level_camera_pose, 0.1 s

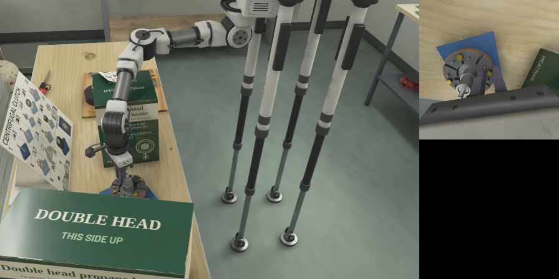R -238 946 922, 0 100 0, -60 0 80, 18. Base. Camera 1035, 4 64 77, 100 -6 0
R440736480500600500440500580018 B500500500

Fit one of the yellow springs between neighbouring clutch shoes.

R440736480500600500440500580025
